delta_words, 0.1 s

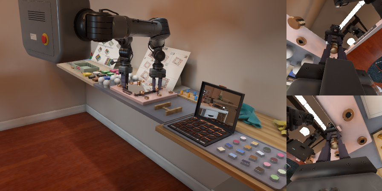R 107 485 1527, 0 100 0, 98 0 22, 27. L -98 486 1589, 0 100 0, -37 0 -93, 27. Base. Camera 543, 2 33 94, 100 -5 0

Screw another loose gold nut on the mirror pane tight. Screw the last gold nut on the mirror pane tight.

R away 1 cw 26 close 6 L right 0 cw 26 close 6 B500500500
